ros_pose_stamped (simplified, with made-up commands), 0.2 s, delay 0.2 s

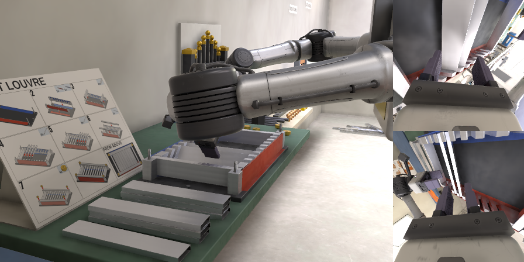R 490 -218 148, 8 70 -71, -8 -70 -71, 26. L 461 -16 94, -7 -67 -74, -8 -73 67, 63. Base. Camera 199 1008 365, 29 -93 -23, -95 -30 2
right_pose: {position: {x: 0.4898, y: -0.2183, z: 0.1484}, orientation: {x: -0.923, y: 0.052, z: -0.021, w: 0.381}}
right_gripper: {position: 0.0263}
left_pose: {position: {x: 0.4612, y: -0.0164, z: 0.0938}, orientation: {x: 0.931, y: -0.052, z: -0.019, w: 0.361}}
left_gripper: {position: 0.0626}
base: {forward: 0.0000, left: 0.0000, turn_left: 0.000}

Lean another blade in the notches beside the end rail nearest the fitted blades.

right_pose: {position: {x: 0.5004, y: -0.1278, z: 0.1481}, orientation: {x: -0.923, y: 0.051, z: -0.022, w: 0.381}}
left_pose: {position: {x: 0.4698, y: 0.0702, z: 0.1062}, orientation: {x: 0.959, y: -0.055, z: -0.014, w: 0.277}}
